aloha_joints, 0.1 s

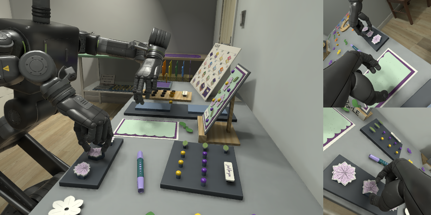R joints 67 80 -58 120 66 -59 33, 479 -339 41, 3 0 -100, 98 19 3, 15, tips 14 26 123, 15 68 124, 6 45 63, -10 42 56, -22 41 51. L joints 90 18 -69 85 96 -74 -28, 497 -54 92, 0 0 -100, 5 100 0, 49, tips 15 -15 125, 24 -79 125, 6 -79 126, -10 -40 66, -22 -39 59. Torso joints 181. Base. Camera 778 -786 325, -27 91 -32, 96 29 3
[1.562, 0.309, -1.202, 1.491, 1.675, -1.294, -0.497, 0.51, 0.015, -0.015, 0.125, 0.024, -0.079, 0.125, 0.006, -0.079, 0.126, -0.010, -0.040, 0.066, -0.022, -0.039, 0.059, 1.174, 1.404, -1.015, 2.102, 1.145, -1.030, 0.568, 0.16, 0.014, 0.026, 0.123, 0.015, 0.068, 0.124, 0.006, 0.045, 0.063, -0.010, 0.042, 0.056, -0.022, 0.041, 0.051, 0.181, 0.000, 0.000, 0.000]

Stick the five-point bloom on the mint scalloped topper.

[1.562, 0.309, -1.202, 1.491, 1.675, -1.295, -0.498, 0.51, 0.015, -0.015, 0.125, 0.024, -0.079, 0.125, 0.006, -0.079, 0.125, -0.010, -0.041, 0.066, -0.021, -0.039, 0.060, 1.175, 1.401, -1.015, 2.104, 1.148, -1.034, 0.568, 0.04, 0.017, 0.034, 0.122, 0.017, 0.061, 0.123, 0.006, 0.045, 0.063, -0.010, 0.042, 0.056, -0.021, 0.042, 0.051, 0.181, 0.000, 0.000, 0.000]
